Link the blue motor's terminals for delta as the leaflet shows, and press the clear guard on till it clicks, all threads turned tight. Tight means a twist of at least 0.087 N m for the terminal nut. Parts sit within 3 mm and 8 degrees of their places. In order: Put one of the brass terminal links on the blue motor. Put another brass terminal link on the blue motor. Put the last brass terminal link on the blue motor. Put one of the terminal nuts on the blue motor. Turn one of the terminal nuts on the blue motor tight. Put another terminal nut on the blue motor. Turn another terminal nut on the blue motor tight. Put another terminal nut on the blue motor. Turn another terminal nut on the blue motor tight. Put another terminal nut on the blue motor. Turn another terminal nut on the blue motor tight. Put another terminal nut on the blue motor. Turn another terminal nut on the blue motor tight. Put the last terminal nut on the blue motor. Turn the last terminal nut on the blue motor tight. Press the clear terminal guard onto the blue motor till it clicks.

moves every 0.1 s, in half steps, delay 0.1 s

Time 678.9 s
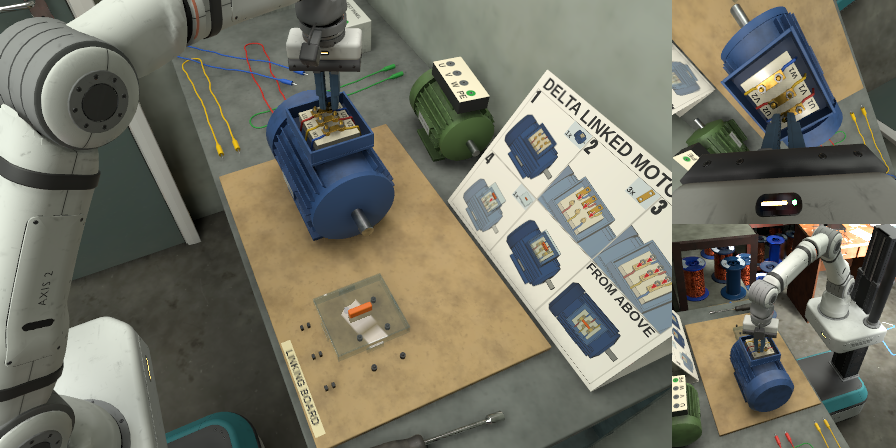C552 R490633418500600500404500527009e436565342

hold
hold
R500500498498500500510
R500500498498500500505
hold
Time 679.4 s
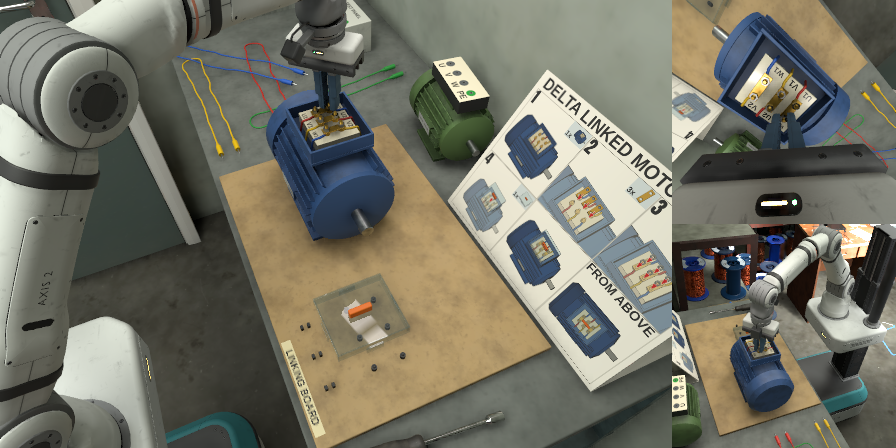C552 R490633418500600500407500537013e436565342

hold
hold
hold
R500498500500492500500
R500498500500452500500
